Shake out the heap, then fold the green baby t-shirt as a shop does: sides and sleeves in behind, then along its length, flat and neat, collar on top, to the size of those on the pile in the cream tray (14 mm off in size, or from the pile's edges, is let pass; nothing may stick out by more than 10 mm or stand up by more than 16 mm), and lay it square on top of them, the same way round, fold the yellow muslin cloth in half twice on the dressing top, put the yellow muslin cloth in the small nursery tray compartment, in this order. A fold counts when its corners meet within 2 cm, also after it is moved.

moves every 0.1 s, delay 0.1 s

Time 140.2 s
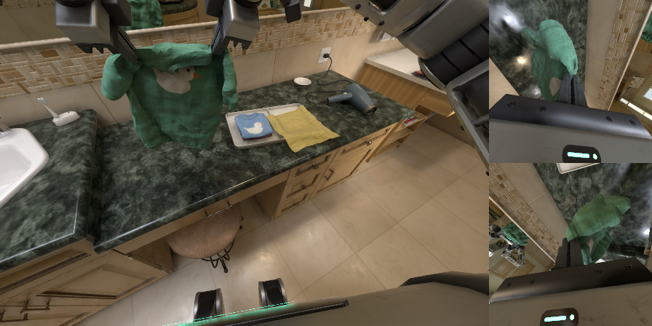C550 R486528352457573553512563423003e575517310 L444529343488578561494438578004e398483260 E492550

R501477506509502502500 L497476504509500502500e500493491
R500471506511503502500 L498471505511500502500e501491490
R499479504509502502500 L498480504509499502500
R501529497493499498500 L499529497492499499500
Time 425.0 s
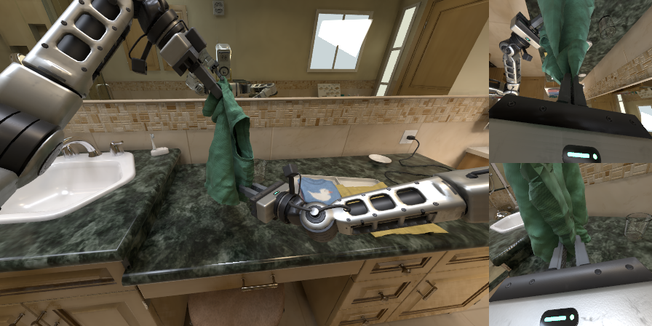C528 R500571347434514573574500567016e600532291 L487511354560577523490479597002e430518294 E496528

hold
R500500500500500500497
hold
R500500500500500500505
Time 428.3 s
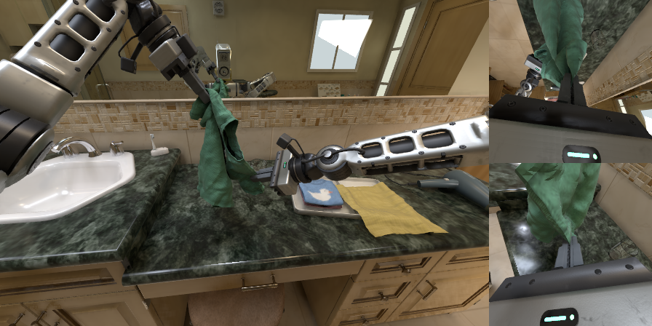C528 R507566352425549544521455587003e599510285 L478515356551582525493475597002e427517293 E496528

R506494504503486491500 L493503502501500503500
R506494505503487492500 L492503502501500504500
R506493505503488493500 L492504502501500504500
R505493504503489494500 L491504502501500503500
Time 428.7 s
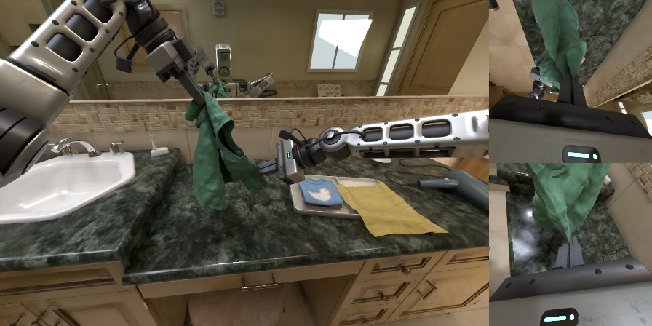C528 R510563354424556532499450586003e600513286 L475516357547585526495473596002e426516293 E496528

R505492505503490495500 L491504502501500503500
R504492505503491496500 L491504503501500504500
R504491506502492497500 L492504503501500504500
R504491506501495498500 L492504502501499504500
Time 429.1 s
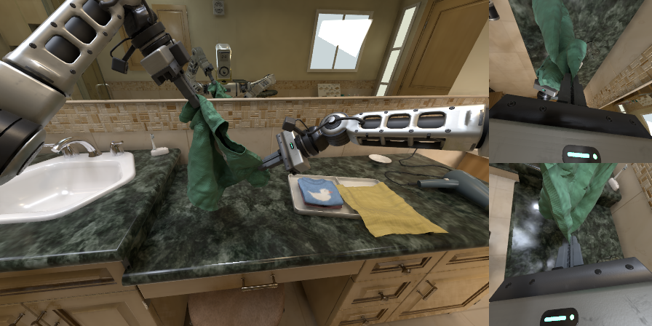C528 R512560356424560524484447583003e598514288 L471518358542587527496472596002e425516292 E496528

R503491506501497498500 L491505502501499504500
R502489507500499497500 L490506503501499504500
R502488509499502496500 L489507503501499504500
R503487510499504493500 L488508504502498505500
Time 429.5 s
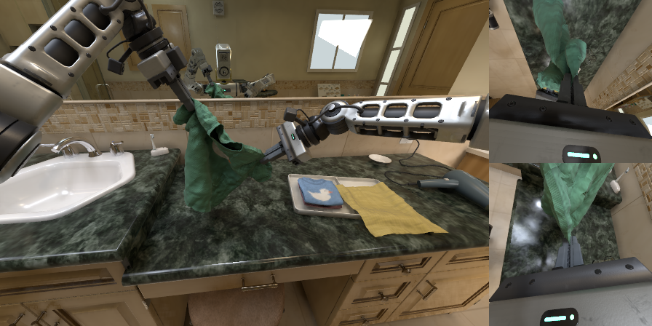C528 R513555359426563522480448583003e596512289 L467521359537589529496470595002e424517292 E496528

R504485510499505491500 L488510505502498506500
R505483510499507488500 L487511505503497506500
R505483511498509486500 L486512505503497506500
R505482512499510485500 L485513506503497506500
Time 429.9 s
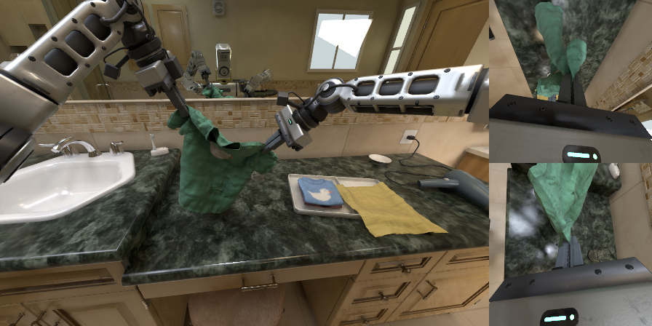C528 R515549363440575528481453586003e588502288 L461525361527590534495466594002e420519291 E496528

R505481512499510485500e474479500 L486513506503497506500
R506481512500510485500e475485501 L487513506504496507500
R505482511500511485500e475489502 L488512505504496506500
R505483510501510486500e476491502 L488511505503497505500
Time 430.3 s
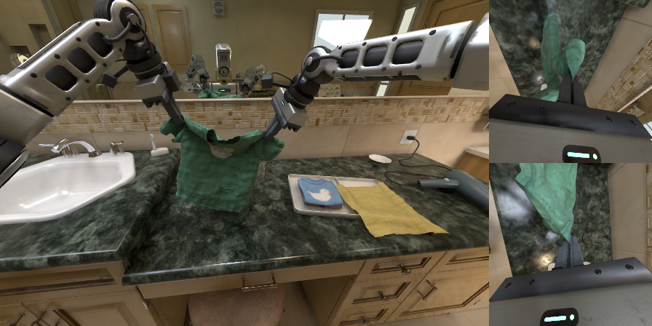C528 R517541368463586535484457589003e577495289 L456531364517590539494461592002e417522291 E496528

R504484509501509488500e478493502 L489510505502497505500
R504487507501508490500e481496502 L491508504502498504500
R503490506501506492500e485499502 L493506503502498503500
R501494503501503496500
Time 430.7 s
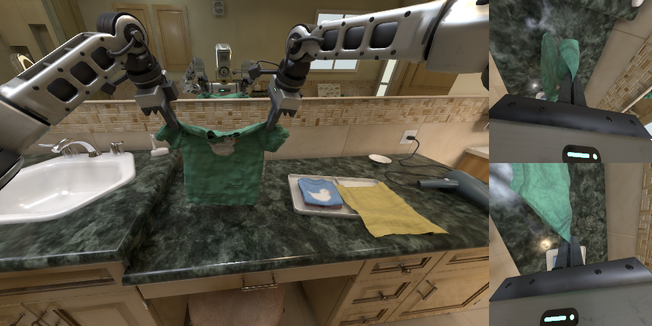C528 R519535372481590540488458590003e569493290 L451535365510590542493458591002e415524290 E496528

L499501500501500501500
hold
hold
hold
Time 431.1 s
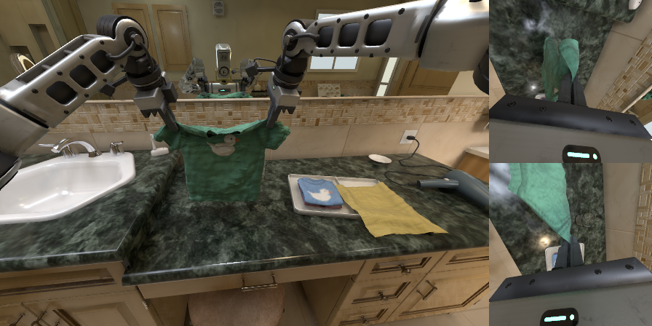C528 R519534372482590540488458590003e568493290 L451535365509590543493457590002e414525290 E496528

hold
hold
hold
hold
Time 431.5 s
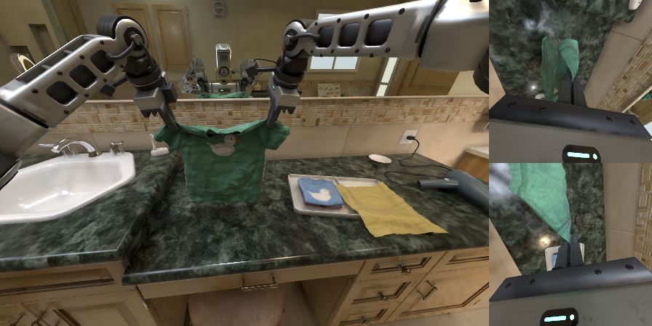C528 R519535372482590540488458590003e568493290 L451535365510590543493457590002e414525290 E496528

hold
hold
hold
hold
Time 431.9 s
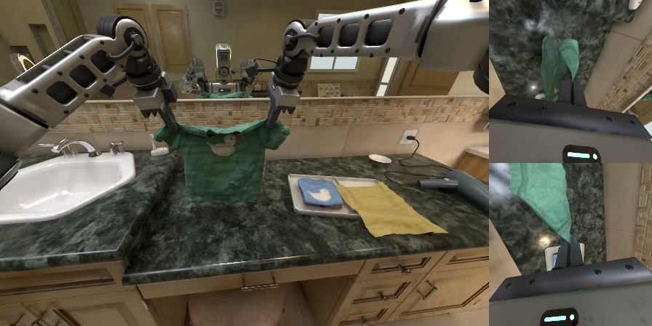C528 R519535372482590540488458590003e568493290 L451535365510590543493457590002e414525290 E496528

hold
hold
R500501509503500500500 L500501509503500500500
R500502518507500500500 L500502518507500501500
R500504525509500501500 L500503525509500501500
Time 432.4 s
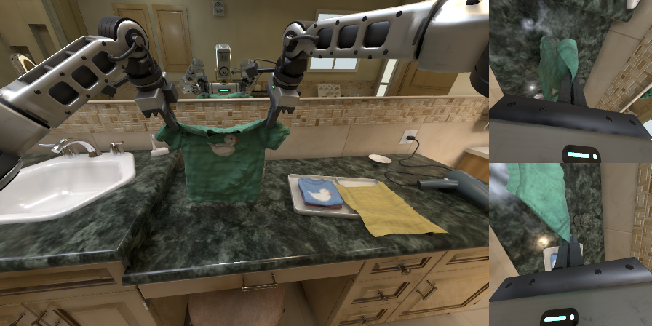C528 R519535376482588544489453588003e568494291 L451535369509588547494454588002e415525290 E496528

R500503528511500501500 L501503528511500501500
R501503530512500501500 L501503531512500501500
R500504530512500501500 L500503531512500501500
R500504529511500501500 L500504528511500501500
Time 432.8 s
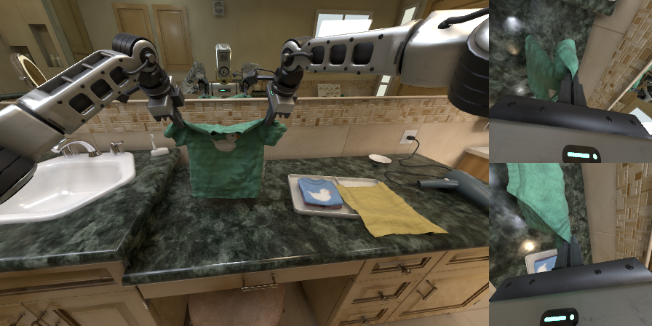C528 R519537388480579558489440579003e566498294 L451537382508579560494440580002e418527292 E496528

R500504525509500501500 L500505525510500501500
R500504522508500501500 L500505522509500501500
R500505519508500501500 L500504519508500501500
R500506518507500501500 L500505517507500500500
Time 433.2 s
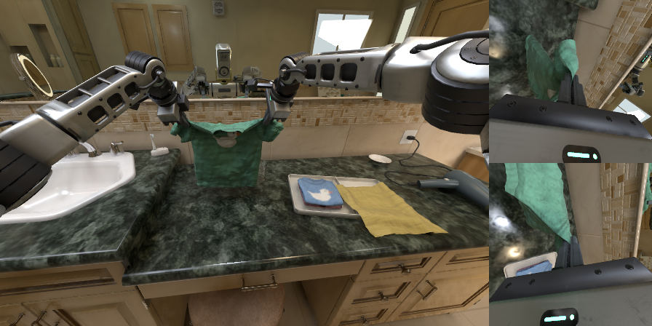C528 R519539398479571567490430571003e564503297 L451539391507571570495430571002e420529293 E496528

R500506517506500501500 L500507517506500500500
R499507516505500501500 L500508516505499501500
R500508513505500500500 L500507513505500501500
R501509509504500500500 L500508509504500500500
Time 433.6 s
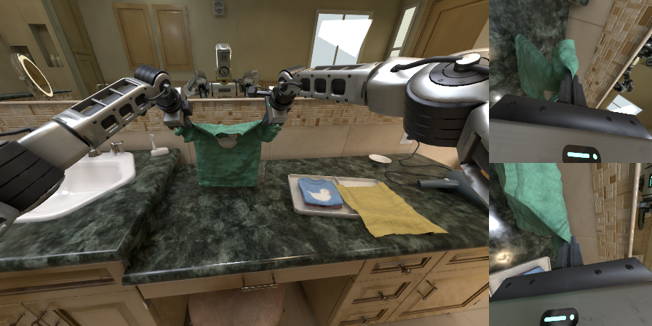C528 R519542404479566572491425565003e561508299 L452542398506565575496425566002e422532294 E496528

R500510506 L499510506502500500500
R501511501 L500511501
R501512496 L501512496499500500500
R502513491498500500500 L501513491498500500500
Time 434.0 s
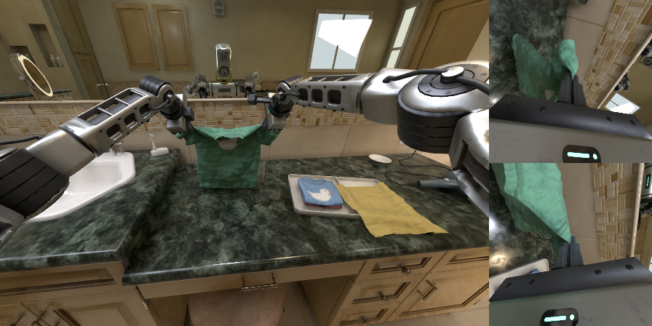C528 R519546405479564573491424564003e562509300 L452547399506565576496424565002e422534294 E496528

R502515488496500500500e512501499 L502515488497500500500
R501516485496500499500e515502499 L502517485496500499500
R501517483496500500500 L501518483495500499500
R501517483496500500500 L501517482495500499500
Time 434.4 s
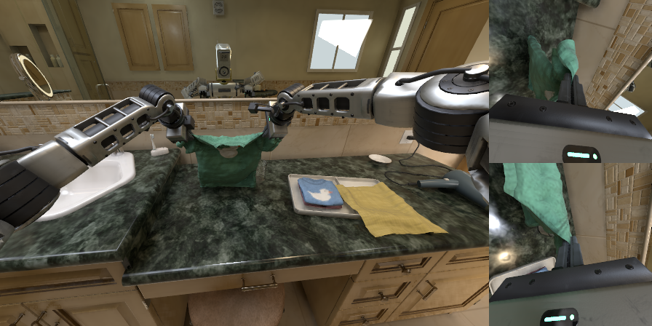C528 R520553399479568570491428568003e568509299 L452554393507568573495428569002e417539292 E496528

R503518483495500499500 L502518482496500500500
R502518482495500499500e513503498 L502518483496500500500
R502518482496500500500 L502518482496500500500
R503519481496500500500 L501518481496500499500
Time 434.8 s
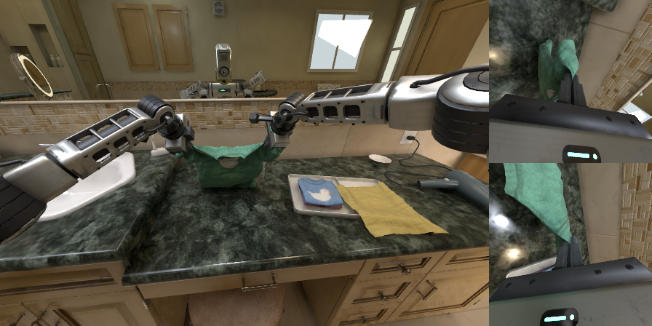C528 R521561392479573565490432573003e573509298 L453561385507573568495432573002e412543290 E496528

R502518480496500499500 L502519480496500499500
R502519478496501499500e513503497 L502519479495500500500
R503520478496501499500 L502520478495500500500
R503520478495500499500 L502519477496500500500
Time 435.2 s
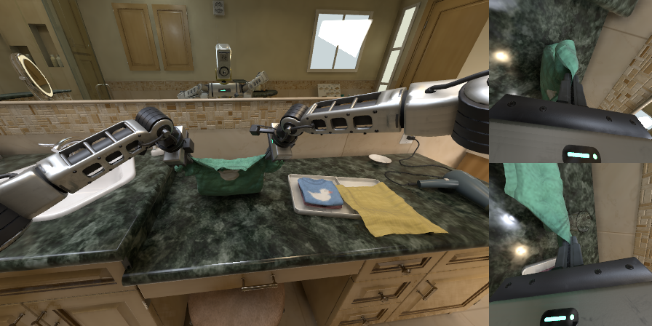C528 R522569382481577561490436576003e579509296 L454569376507577564494436577002e407547287 E496528

R502519477495500499500e512503497 L501519477496499500500
R502519477496500499500e513507498 L502519477496499500500
R503520477497500500500e513506497 L503520478496500500500
R503519478497500500500 L502519479497500500500
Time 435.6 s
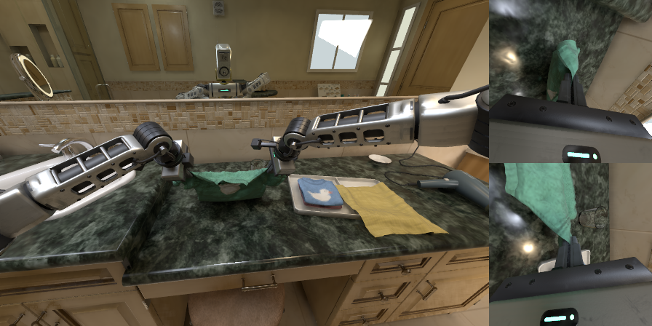C528 R523578373481580557489441580003e584512295 L455578366506580560494441580002e402551283 E496528

R503517479 L502518479497500500500
R502517480498501499500e509506498 L501517479
R502518480e511512499 L502518480498500500500
R502518480 L502519480
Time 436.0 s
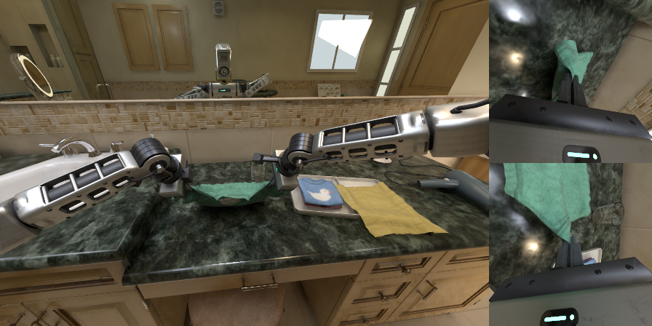C528 R524585364483582555490443581003e588514294 L455585357506582557494443582002e399555279 E496528

R503519479499500500500 L502518479
R503519479498500499500 L501518479499499501500
R503519479 L502518479498499501500
R502517480 L502518480
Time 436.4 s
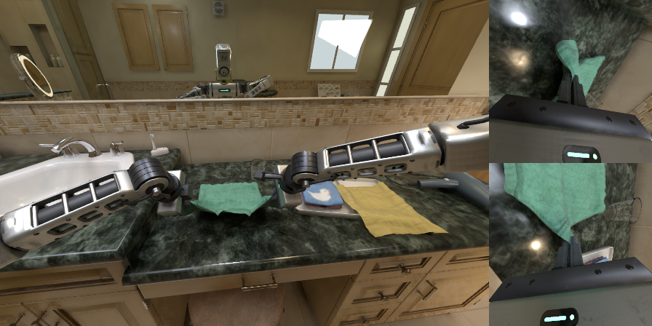C528 R525593355483583554489444582003e591517293 L456593348505583556493444583002e396558275 E496528

R502516481499501500500e508512499 L502517481499500500500
R502515483e509515499 L502515483499500500500
R502514485e507513499 L501514485
R502512487 L501511487499500500500
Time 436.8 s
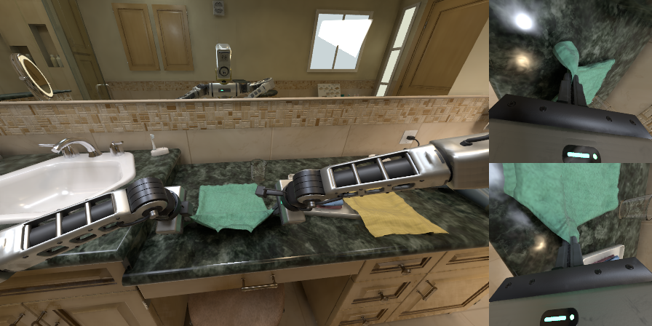C528 R526600348484583553490445583003e595523293 L457600341505583555493445583002e394562271 E496528

R501509489499500499500 L501509489
R501505494 L501505494
L500502498
hold
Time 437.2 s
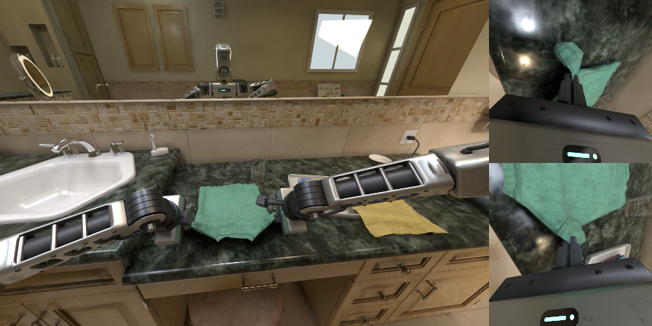C528 R526602345484583553489445583003e595524293 L457602338505583555493445584002e393563270 E496528

R500500500
hold
hold
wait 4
R501504497501500500500 L500504497501500500500
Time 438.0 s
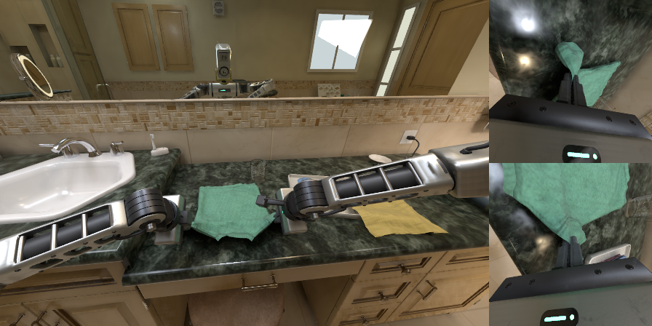C528 R526602345484584553489445583003e595524293 L457602338505583555493445584002e393563270 E496528

R501509493502500501500 L500509493502500500500
R502512489503500501500 L501512490503500500500
R502513488503500500500 L501513488503500501500
R502514488503500500500 L501514487503500501500e495504492
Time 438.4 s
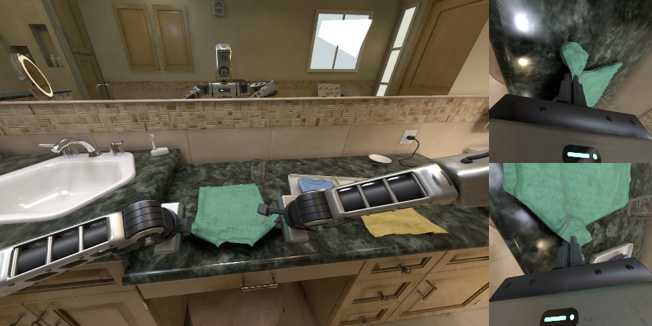C528 R527607341484581556490442581003e597528292 L457607334504581558494442581002e392565267 E496528

R502514489503500500500 L500514488503500500500
R502512490503500500500 L500512490503500500500
R501509492502500500500 L500510492
R501505495 L501505495501500500500
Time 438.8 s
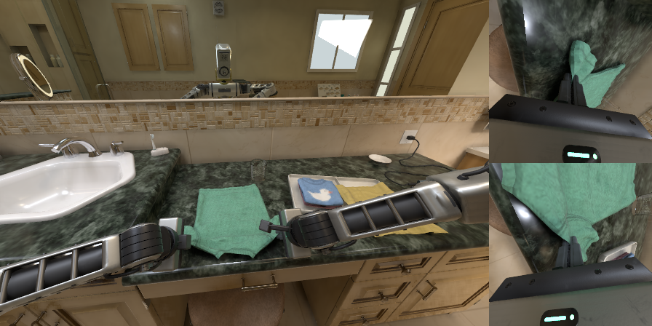C528 R528612337484579559490439578003e598533292 L457612330504579561494439579002e390567264 E496528

hold
hold
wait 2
R500500500500500500510 L499500501500500500510
R500500500500500500509 L499500500500500500508
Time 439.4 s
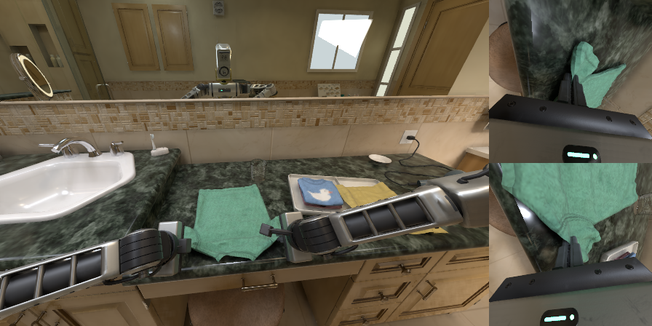C528 R528612336484579559490439578003e598533292 L458612329504579562494438579002e390568264 E496528

L500499500
R500499500
R500499500500500500511 L500499500500500500512
R500499500
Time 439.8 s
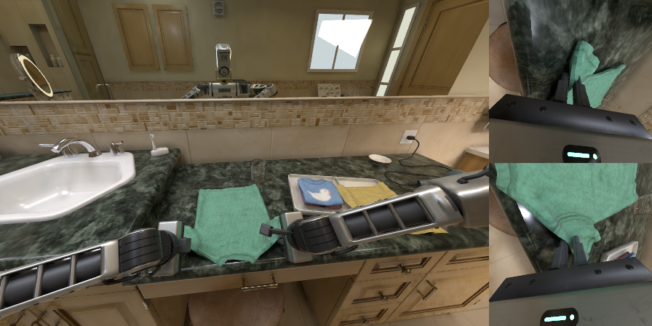C528 R528612336484579559490439578013e598533292 L457612329504579562494439579010e390567264 E496528

R500498498500500500505 L500498498500500500515
R501496495 L500497495499500500500
R502494491499500500504 L500495490498500500504
R502492489497500500500 L500492488498500500500
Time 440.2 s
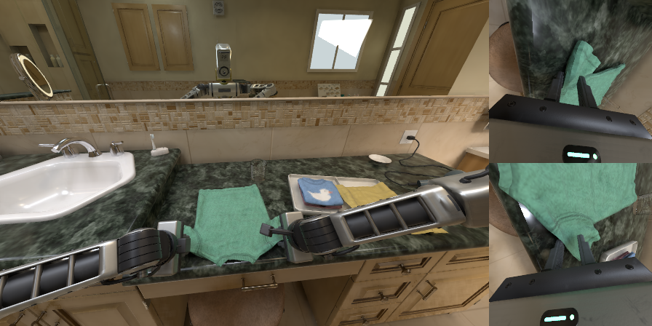C528 R528611334484579559490439579032e600532291 L457611328504579561494439579031e390567263 E496528

R503490489496500500503 L500490488497500500503
R503489491496500500500e502488496 L499489491496500499500
R503487493494500499500 L498487494494500499500
R503484497492500499500 L497484497492500500500
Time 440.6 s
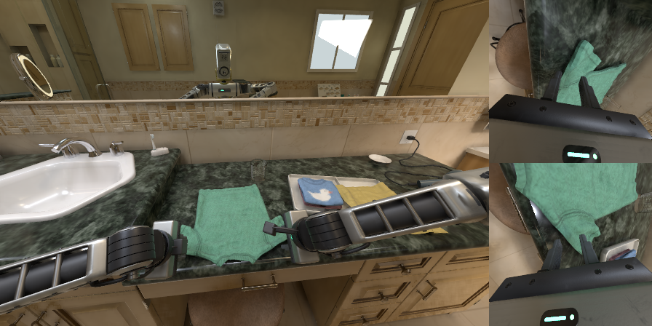C528 R529606330484582555490444582035e601527289 L457607323505582557493443582034e388564263 E496528

R503481500490500499500 L497481499490500499500
R504479501488500499500 L497478500488500499500
R503478501488500499500 L497478500487500499500
R503481501489500499500 L498481499489500499500e502486510
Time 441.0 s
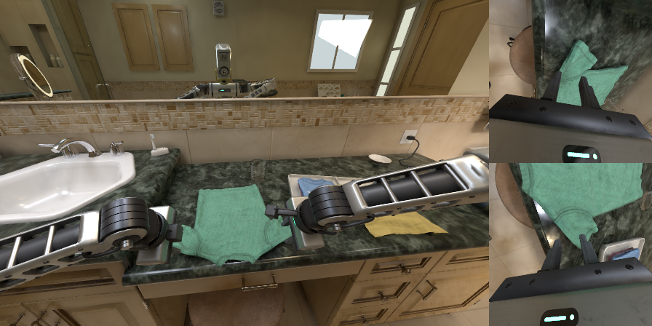C528 R531598330485590541489457590035e602519287 L456598323506590543493457590034e389559267 E496528

R501487500492500499500 L498487499492500499500
R500494499496500499500 L499494500
hold
hold
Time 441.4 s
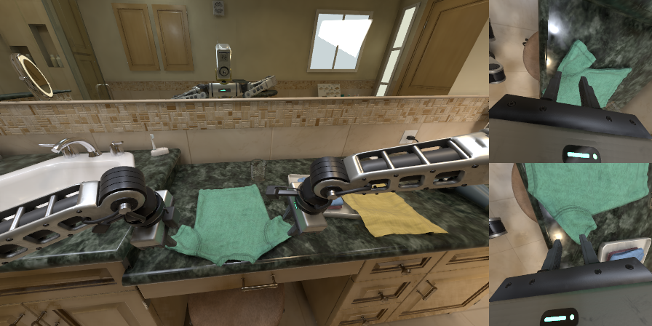C528 R531593330486594533488466593035e601517286 L455593322507594535492466594034e390556269 E496528

hold
E499508
E497531
E494558
E492575
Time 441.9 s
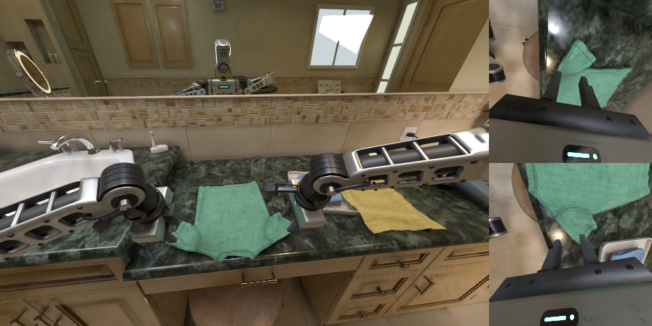C532 R531592331486594533488466593035e601515287 L455592323507593535492466594034e389555269 E496532

E493570
hold
hold
hold
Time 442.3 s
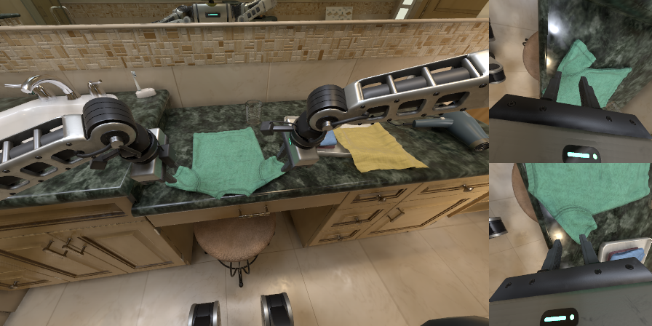C547 R528585334485594532485466593035e599509293 L452585324506593535489466593034e388548269 E494547

hold
hold
hold
hold
R502501503498504502500 L497499501500503503500
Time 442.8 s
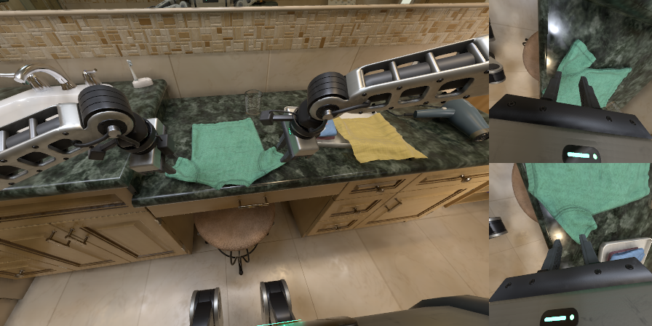C548 R528585334485594532485466593035e599508293 L452585324506593535489466593034e388548269 E494548

R503502506497508504500 L495497503499506505500
R504502509495510505500e500501500 L494496504499508507500
R504502510494511505500 L493496504499510508500
R505502511494513505500 L492495504499511510500
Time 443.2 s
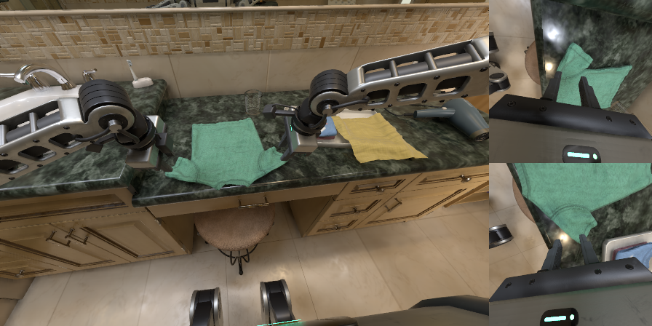C548 R529586338483595528500472596035e600509293 L449584326500594534503466594034e389546270 E494548

R505503511494514506500 L492495504498512511500
R505503512493515506500 L492494504497513511500
R505503512492515506500 L491494504497513510500
R505503512493516505500 L490494505497513510500
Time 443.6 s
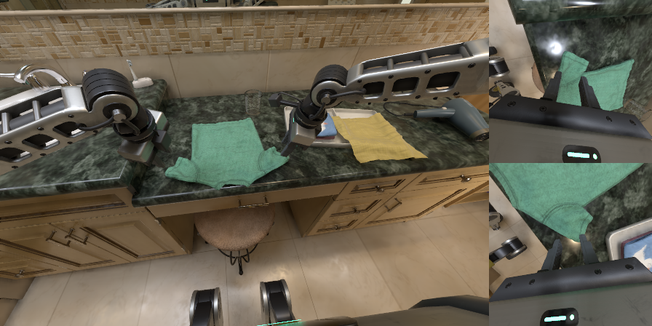C548 R531587343480596522523483596035e600512294 L446581327492595531526472592034e390543273 E494548

R506504511493516505500 L490494505497514510500
R505504510493516505500 L491494505497515510500
R504503509494516504500 L491495505497514509500
R503503507495515504500 L492496504497514507500
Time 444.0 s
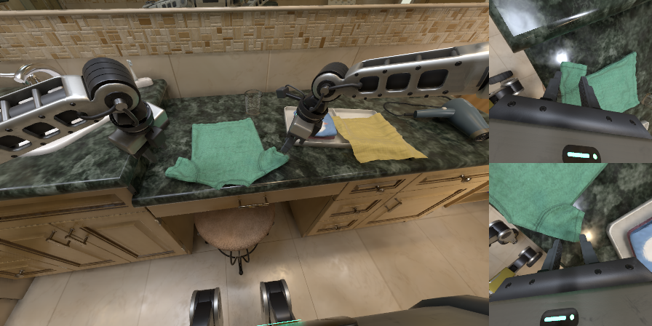C548 R533589347478596517547495588035e599514295 L441579330484594529548482586034e391540275 E494548

R502504506496514503500 L492497503497514506500
R502505505496514502500 L492497503498514504500
R501505504497514501500e497499502 L493498503498515502500
R502505503498515501500e496496502 L493498503499516500500
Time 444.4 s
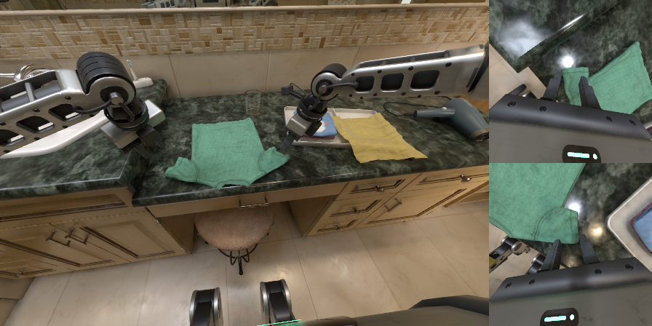C548 R534591349478596516564502577035e598515296 L438578331485594529567488574034e389538273 E494548

R502506503499515500500 L493497503499517499500
R502507503499515500500 L494498503499518497500
R502507503499515499500 L494498504500518496500
R502508502499515499500 L494498503501518495500
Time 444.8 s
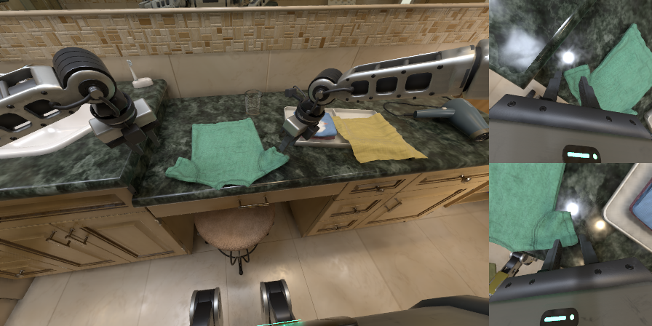C548 R535593350482597519580503560035e596514297 L436577332496595531583486554034e385537268 E494548

R501508502500515499497 L494498502502518494497
R501507502501514499500 L495498503503518494500
R501506502501513499497 L495498503504517494500
R502506502501512499500 L496498502504515495500
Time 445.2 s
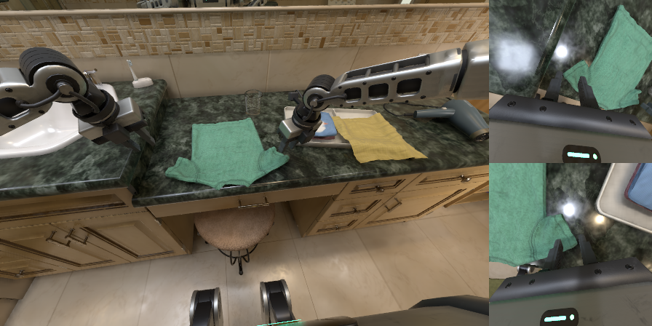C548 R536596351488597522591501542032e594514298 L433576334513593534593477530031e381538261 E494548

R502506502501511499500e499507502 L496498502504513495500
R501505501501509499500e501508501 L497499502503511496500
R501504501500508499500 L498499501503509497500
L499499501502506499500
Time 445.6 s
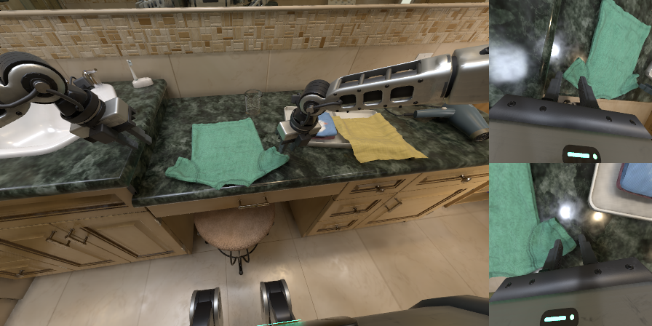C548 R536598352493597525596500528032e593516299 L432575334524590535595470513031e378538257 E494548

R500501500500501500500 L499500500
hold
hold
R500505500
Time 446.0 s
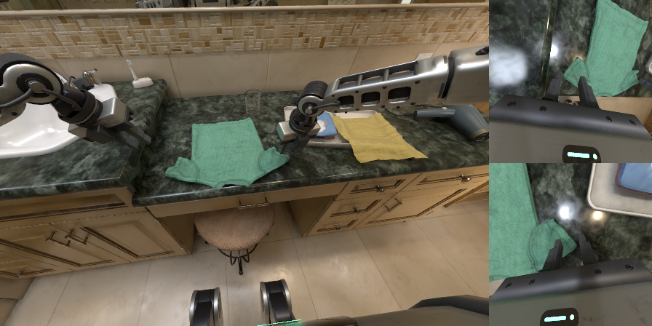C548 R536599352493597525596500527032e593516299 L432575334525590535595470510031e378538256 E494548

R500510500
R500513499
R500513499
R500512499
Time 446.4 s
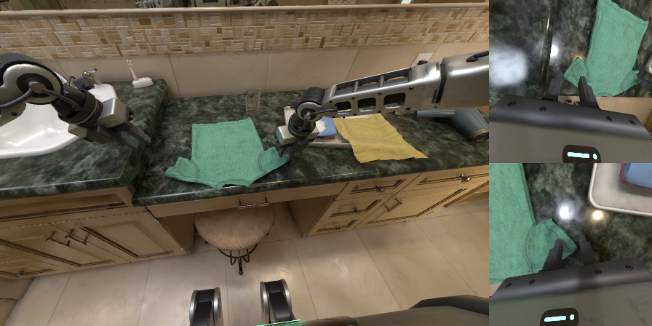C548 R536604352493597525596500527032e592519300 L432575334525590535595470511031e378538256 E494548

R500509499
R500505499
R499502499500500500492
R498502499
